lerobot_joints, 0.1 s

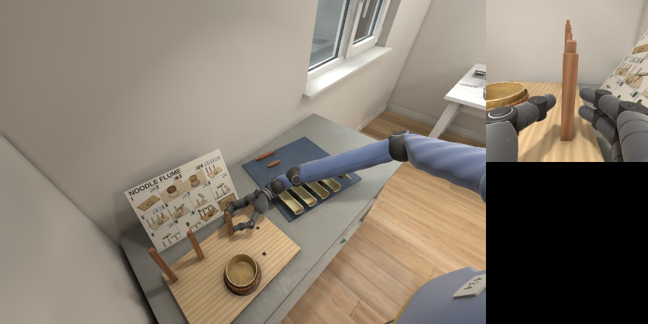R joints 53 42 -86 94 -9 37 140, 708 56 881, -3 100 -7, 100 3 -2, 35, tips 0 -28 177, 15 28 179, -15 29 178. Torso joints 761. Base. Camera 279 275 1678, 59 -41 -69, -62 -78 -7
{"j1.pos": 52.5, "j2.pos": 42.5, "j3.pos": -86.0, "j4.pos": 94.1, "j5.pos": -9.2, "j6.pos": 36.9, "j7.pos": 140.2, "grip.pos": 23, "thumb_x.pos": 0.0, "thumb_y.pos": -28.5, "thumb_z.pos": 177.1, "index_x.pos": 15.2, "index_y.pos": 27.9, "index_z.pos": 178.5, "middle_x.pos": -15.2, "middle_y.pos": 29.2, "middle_z.pos": 178.0, "t1.pos": 760.6, "forward.pos": 0.0, "left.pos": 0.0, "turn_left.pos": 0.0}

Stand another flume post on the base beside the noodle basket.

{"j1.pos": 52.5, "j2.pos": 42.5, "j3.pos": -86.0, "j4.pos": 94.1, "j5.pos": -9.2, "j6.pos": 36.9, "j7.pos": 140.3, "grip.pos": 38, "thumb_x.pos": 0.0, "thumb_y.pos": -41.0, "thumb_z.pos": 177.0, "index_x.pos": 15.2, "index_y.pos": 39.4, "index_z.pos": 178.5, "middle_x.pos": -15.2, "middle_y.pos": 39.2, "middle_z.pos": 178.0, "t1.pos": 760.5, "forward.pos": 0.0, "left.pos": -0.1, "turn_left.pos": 0.0}
